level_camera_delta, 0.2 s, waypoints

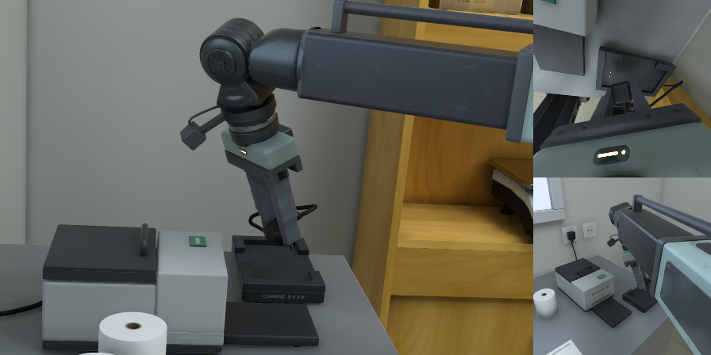R 50 369 1085, 31 93 20, -55 0 84, 35. Camera 455, 2 27 96, 100 -8 0

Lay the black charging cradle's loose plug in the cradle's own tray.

R500502500500500500490
